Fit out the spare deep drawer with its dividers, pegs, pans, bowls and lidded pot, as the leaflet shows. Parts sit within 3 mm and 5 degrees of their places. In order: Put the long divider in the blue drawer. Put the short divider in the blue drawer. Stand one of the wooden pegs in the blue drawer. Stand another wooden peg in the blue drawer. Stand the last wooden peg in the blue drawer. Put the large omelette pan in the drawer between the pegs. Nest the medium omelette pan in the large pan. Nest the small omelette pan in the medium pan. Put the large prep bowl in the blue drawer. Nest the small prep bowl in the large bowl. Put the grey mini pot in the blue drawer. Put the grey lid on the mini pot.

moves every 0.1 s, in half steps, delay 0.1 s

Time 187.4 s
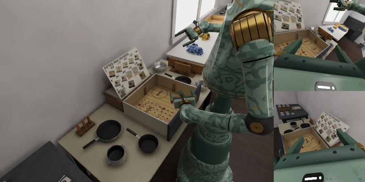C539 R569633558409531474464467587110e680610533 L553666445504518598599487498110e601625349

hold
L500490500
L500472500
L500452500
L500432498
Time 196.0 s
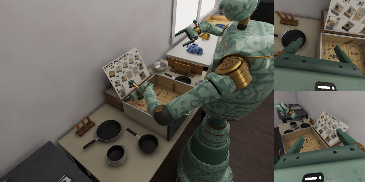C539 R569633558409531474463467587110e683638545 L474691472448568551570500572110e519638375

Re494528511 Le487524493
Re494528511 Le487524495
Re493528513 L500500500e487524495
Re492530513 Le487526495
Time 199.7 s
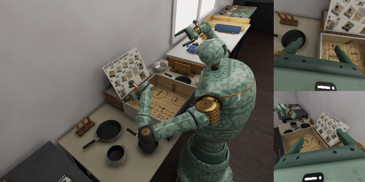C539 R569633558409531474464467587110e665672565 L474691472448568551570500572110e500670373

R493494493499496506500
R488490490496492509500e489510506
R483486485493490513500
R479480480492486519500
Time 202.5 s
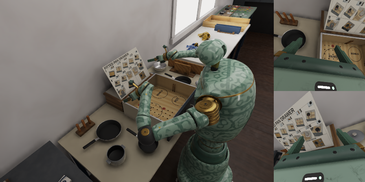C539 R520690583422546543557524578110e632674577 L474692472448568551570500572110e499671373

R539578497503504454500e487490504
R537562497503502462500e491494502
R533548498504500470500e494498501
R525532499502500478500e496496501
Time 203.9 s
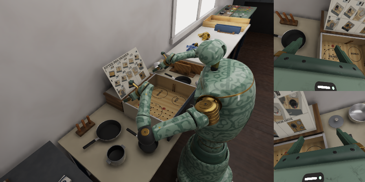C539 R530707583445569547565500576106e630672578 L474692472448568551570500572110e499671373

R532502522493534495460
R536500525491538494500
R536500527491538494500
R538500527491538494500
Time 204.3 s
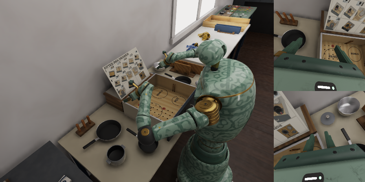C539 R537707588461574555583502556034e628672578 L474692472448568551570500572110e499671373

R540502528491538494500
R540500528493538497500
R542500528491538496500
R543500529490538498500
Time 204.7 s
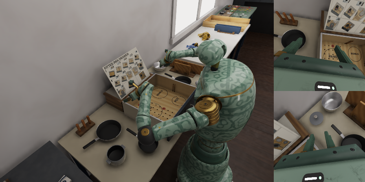C539 R545708594479578558595502531034e627671578 L474692472448568551570500572110e499671373

R543500529490538498500
R543500529490538498500
R543502529490538498500
R543502529490538500500
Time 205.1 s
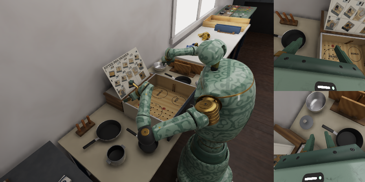C539 R555708600496583555600502503034e628669579 L474692472448568551570500572110e499671373

R543500529490538500500
R543498529490536500500
R542500528491538502500
R540500526491538502500
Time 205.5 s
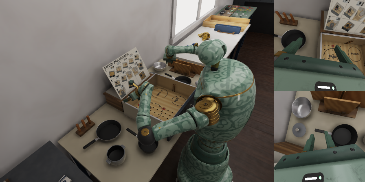C539 R564708607510587548597502475034e631666579 L474692472448568551570500572110e499671373

R540500526491538502500
R540500526491536504500
R540500524491538504500
R538500523493538505500
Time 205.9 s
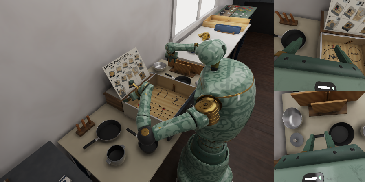C539 R572709612520591537586502449034e633664579 L474692472448568551570500572110e499671373

R538500525493538507500
R536500525493536507500
R534498523495536507500
R534498523495536507500
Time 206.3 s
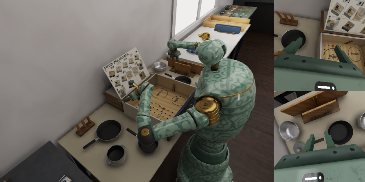C539 R580709617525593526568502427034e635662579 L474692472448568551570500572110e499671373

R536500523494538509500
R534504523494538509500
R534506525495538507500
R534508525495536507500
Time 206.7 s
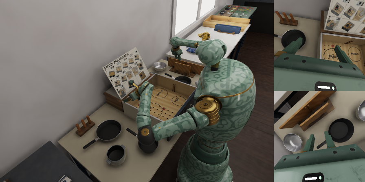C539 R588709622524596515545502411034e637661579 L474692472448568551570500572110e499671373

R534510525496536509500
R534514525498538510500
R534516525500538510500
R534518525500538510500
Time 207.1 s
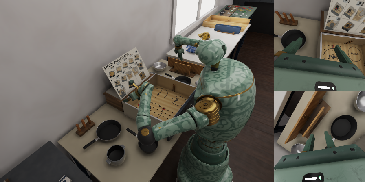C539 R595712628521598506518502402034e639660578 L474692472448568551570500572110e499671373

R534520527500536510500
R532524526500536510500
R532526526502538509500
R532526526502538509500
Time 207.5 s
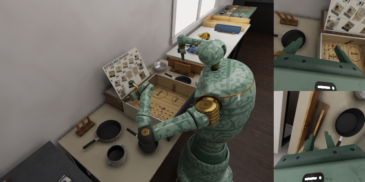C539 R602717634514599500490502401034e641660578 L474692472448568551570500572110e499671373

R534526527502536511500
R532526526502536511500
R532526526502538511500
R531524528502538511500
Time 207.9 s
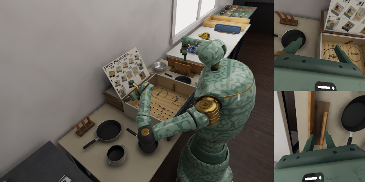C539 R608723639508600499466502406034e641661578 L474692472448568551570500572110e499671373

R532524526502536509500
R525520521503528507500
R516512513503518505500
R509504508502510502500
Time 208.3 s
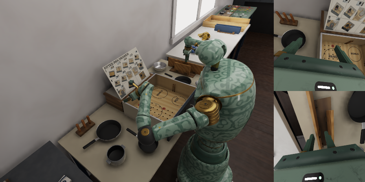C539 R614728644501600499443500418034e640663578 L474692472448568551570500572110e499671373

hold
R500500500
hold
R500502498
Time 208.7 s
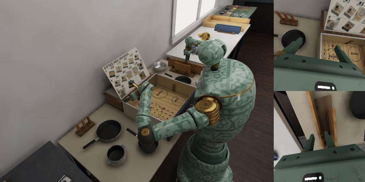C539 R615729645500600500440499420034e640663578 L474692472448568551570500572110e499671373

R502516498
R502534500
R502546500
R502550500502498500500
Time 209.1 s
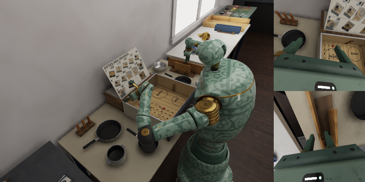C539 R615734645500600499440499420034e638666578 L474692472448568551570500572110e499671373

R502544500
R502536500
R502520500
hold
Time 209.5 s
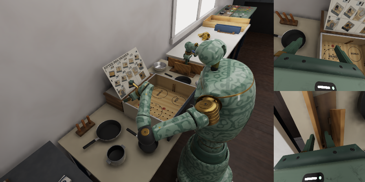C539 R615743645500600500440500420034e635670578 L474692472448568551570500572110e499671373

hold
R500498498500500500465
hold
R500500500
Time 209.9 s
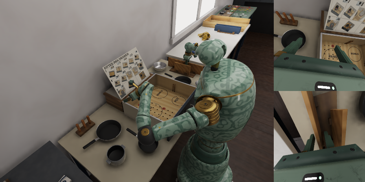C539 R615743645500600500440500420008e636670578 L474692472448568551570500572110e499671373

hold
R500498500
R500486500
R500472500
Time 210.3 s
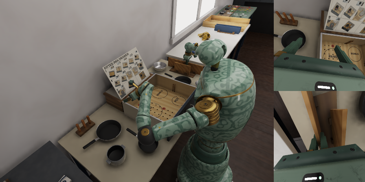C539 R615743645500600500440500420009e636670578 L474692472448568551570500572110e499671373

R500458500
R500452498
R500458500
R502468500
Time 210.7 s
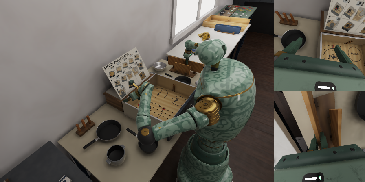C539 R615735645500600500440500420009e639665578 L474692472448568551570500572110e499671373

R502482500
hold
hold
R500474498502492500500
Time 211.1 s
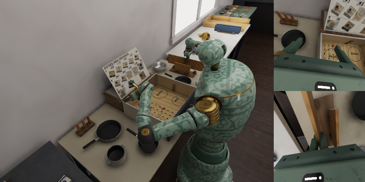C539 R616732645500600500440500420009e639665578 L474692472448568551570500572110e499671373

R500446498502482500500
R500418498500472502500
R498402500500466502500
R500392500500464500500
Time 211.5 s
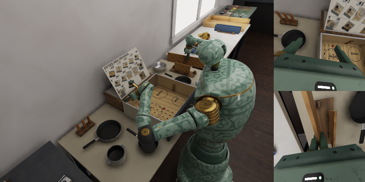C539 R615719645500600500454500411009e642659578 L474692472448568551570500572110e499671373

R500392500500462500500
R496396497500462500500
R493402493500462500500
R489410484500462502500
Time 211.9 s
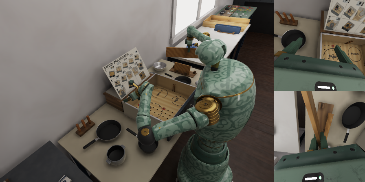C539 R615697645500600500481500402009e640656578 L474692472448568551570500572110e499671373

R484420477500462502500
R478430467500462500500
R471440458500462500500
R467452449500462502500
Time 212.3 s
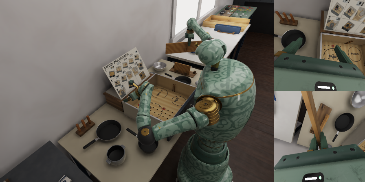C539 R612682641500600500506500400009e639654578 L474692472448568551570500572110e499671373

R460462442500462502500
R454474430498464502500
R448484421498462500500
R445492414498462500500
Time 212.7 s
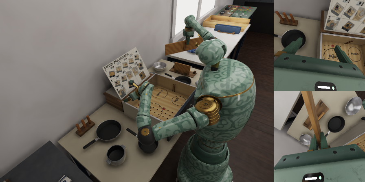C539 R604674629500600501534501406009e644652577 L474692472448568551570500572110e499671373

R442498410498462502500
R440500407496462501500
R438502407496462499500
R438502407498462500500
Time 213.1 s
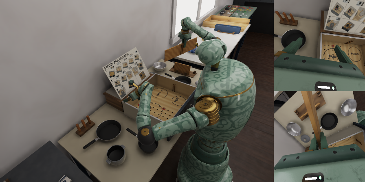C539 R590673608500600501562501421009e646652577 L474692472448568551570500572110e499671373

R438500407498462502500
R440498405496462501500
R440498405496462499500
R440498407498460500500
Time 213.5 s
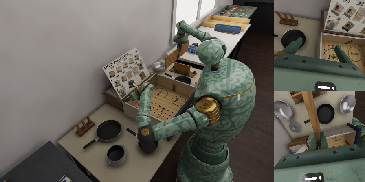C539 R577673590500600501581501442009e640650578 L474692472448568551570500572110e499671373

R438500407498460500500e452480507 Le500500500
R440502405498462500500e448474507
R442500408498462502500e442472503
R443504412498462500500e438482503
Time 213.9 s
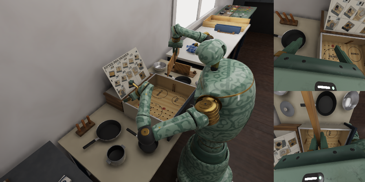C539 R565673571500600501595500467009e629646579 L474692472448568551570500572110e500670373

R446508417498462500500e435488500
R450514419498462500500
R453516424498462500500
R456520429498462500500
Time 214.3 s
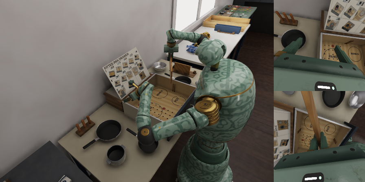C539 R554675556500600501600500492009e619644579 L474692472448568551570500572110e499671373

R460524433498462500500
R463530438498462500500
R466532443498462500500
R468536445498462500500
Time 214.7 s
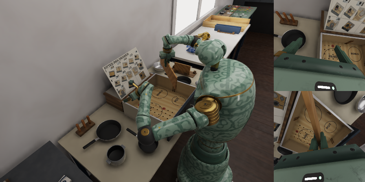C539 R545681541500600501597500524009e602647577 L474692472448568551570500572110e499671373

R469540449498460500500
R472540452498462500500
R472542452498462500500
R474548456498464500500
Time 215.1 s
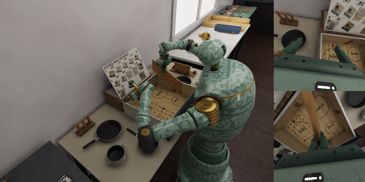C539 R538689531500600501586500551009e591654574 L474692472448568551570500572110e499671373

R479554461498470500500
R486552475498480500500e479554484
R496546487
R501526496500498500500
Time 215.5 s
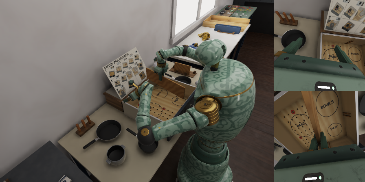C539 R533701525500600500575500567009e586665570 L474692472448568551570500572110e499671373

R502508498
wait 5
R502496500
hold
hold
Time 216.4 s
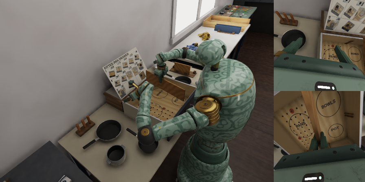C539 R533703525500600501574500567009e586666570 L474692472448568551570500572110e499671373

hold
R504506499498500500500
R506516499496498499500
R504524499
R502528498498494500500
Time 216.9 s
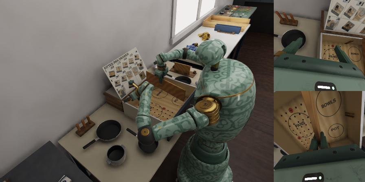C539 R534706525500600499574500567009e588669570 L474692472448568551570500572110e499671373

R499528496497484504500
R497526495492476509500
R498524498490478510500
R500524500488486508500
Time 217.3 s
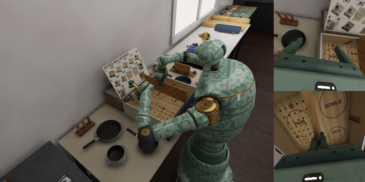C539 R533713524496600494563507577009e591677570 L474692472448568551570500572110e499671373

R502524498493494505500
R502520498
R502514498
R502508500
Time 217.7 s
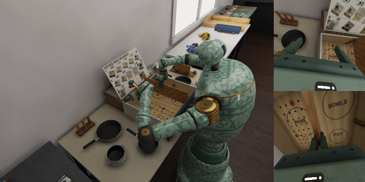C539 R533717524494599491561511578009e594682569 L474692472448568551570500572110e499671373

R504502503
R507502507
R508502510
R509502508
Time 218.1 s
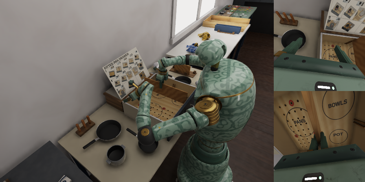C539 R534718525493599490561512578009e596682570 L474692472448568551570500572110e499671373

R507502507503500496500
R503500505505500497500
R500502500507500493500
R498504498510500492500
